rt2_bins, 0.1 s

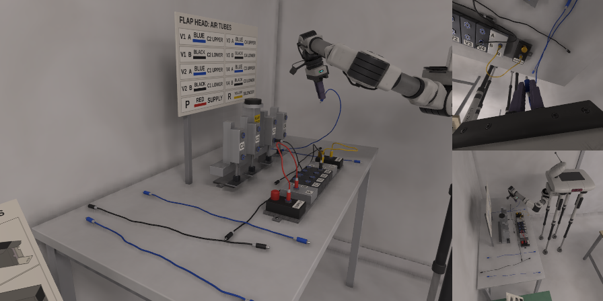R 644 -5 1151, -25 -21 -94, 61 -79 1, 11. Base. Camera 296 1303 1300, 50 -82 -28, -85 -52 1

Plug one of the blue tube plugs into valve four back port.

0 126 144 123 125 133 141 254 128 128 128
